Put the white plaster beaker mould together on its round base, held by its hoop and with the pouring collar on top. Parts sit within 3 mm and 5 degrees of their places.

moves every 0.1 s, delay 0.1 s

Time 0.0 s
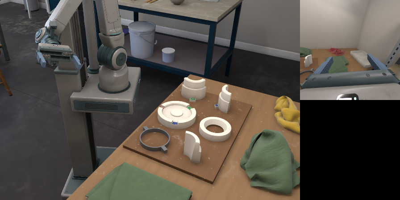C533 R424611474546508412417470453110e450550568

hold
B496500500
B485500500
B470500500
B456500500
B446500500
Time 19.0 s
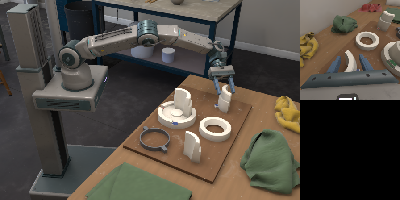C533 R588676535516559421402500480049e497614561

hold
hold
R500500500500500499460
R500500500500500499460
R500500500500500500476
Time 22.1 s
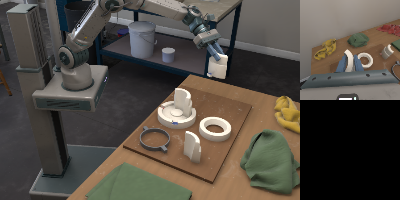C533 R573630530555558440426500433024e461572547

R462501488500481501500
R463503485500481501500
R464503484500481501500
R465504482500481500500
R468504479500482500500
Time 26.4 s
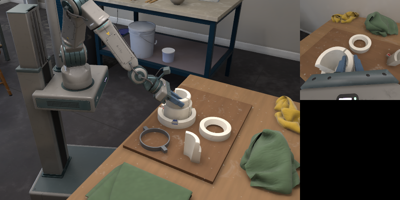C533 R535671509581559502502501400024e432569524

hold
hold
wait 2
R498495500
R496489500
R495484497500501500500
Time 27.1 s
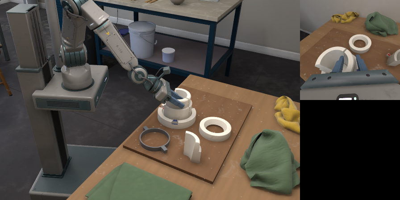C533 R534671509581559502502501400039e432569524

R496482493500504501500
R499484481500511504500
R503488469500519508503
R506492460501524510500
R507495457503527510504
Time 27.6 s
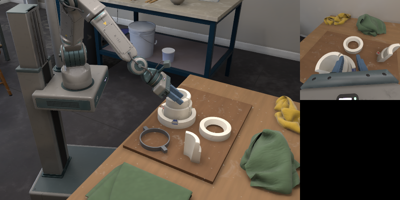C533 R533663501576564490486501401041e429564530

R507497456504529510500
R508498457504529510503
R508499458505529510500e530512500
R508501458506529509503
R508502458507529508500
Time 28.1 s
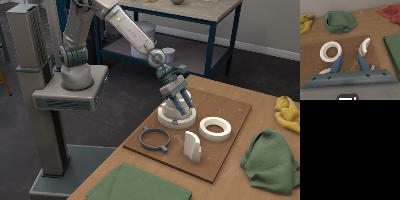C533 R537661478550578463439501421048e441567532

R508504459508529508503
R507507465508526506500
R506510472507522505500
R503509482505516503500
R501508491503509501500
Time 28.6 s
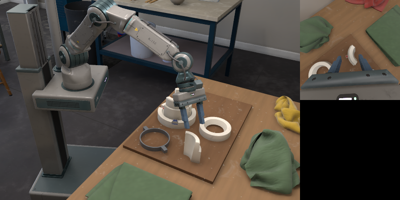C533 R541664458519589458409500459054e457582523

R500504497501504500500
R500502499500502500500
hold
hold
hold
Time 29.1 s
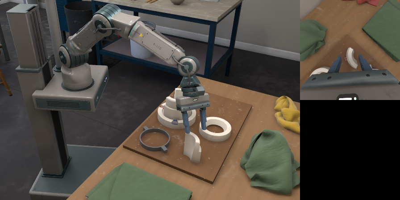C533 R542667456514590459405500468054e460586522

R501504499
R501511498
R502520496
R502525495499500500500
R502523495
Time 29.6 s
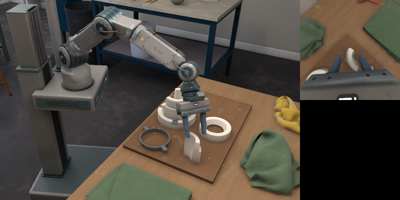C533 R542673455514590459405500468054e462588521

R501517497500500500486
R500509498
R500504499
hold
hold
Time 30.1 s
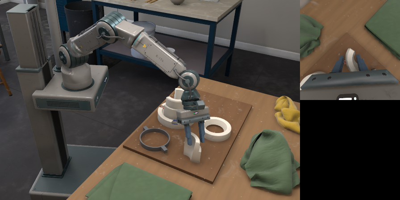C533 R543679454514590458405500468040e464592519

R500500500500500500460
hold
R500500500
hold
R500499500
R500496500
R500492500
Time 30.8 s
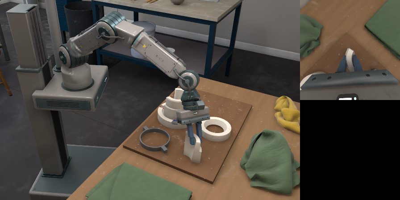C533 R543679453514590458405500468020e464592519

R500482500
R500475500
R500474501
R500481501
R500489500
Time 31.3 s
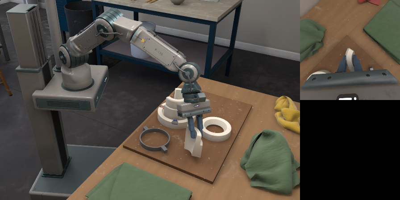C533 R543671453514590458405500468020e462589520

hold
hold
hold
R499493501500501500500
R499486502500504500500
R496478504500512500500
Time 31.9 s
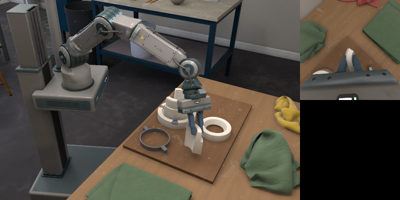C533 R543667453514590458405500468020e461588521

R494475507500521500500
R492476510500527500500
R490479512499530500500
R488483513499532500500
R488485515500532500500
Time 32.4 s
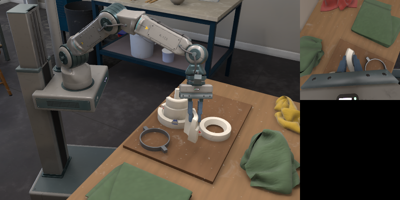C533 R539656457498590456400500506020e466587527

R487488517500532500500
R487489519500532500500
R487490520500532501500
R487492521501532501500
R487494521501531500500
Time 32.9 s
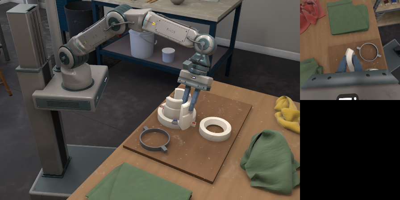C533 R532649467473590465421501561020e472590532

R486494521500531500500
R487495522500532500500
R488496523500532501500
R488496523500532501500
R488496523500531500500
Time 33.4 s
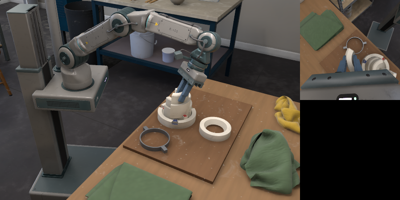C533 R526647478459590486468500595020e475592533

R489495523500531500500
R490495523500532500500
R491496523500532500500
R491495523501532500500
R492495523501532500500
